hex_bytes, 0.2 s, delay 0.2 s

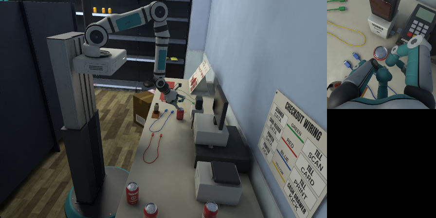R 141 631 1281, 59 77 25, -34 52 -79, 50, tips 0 25 107, 25 -8 108, 29 40 147, 16 -19 78, -46 -15 147. Base. Camera 760, 2 46 89, 100 -5 0

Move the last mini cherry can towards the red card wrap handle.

7DA81691F8027F77F4AB0800800800800800800800800800800800800800800800800800800
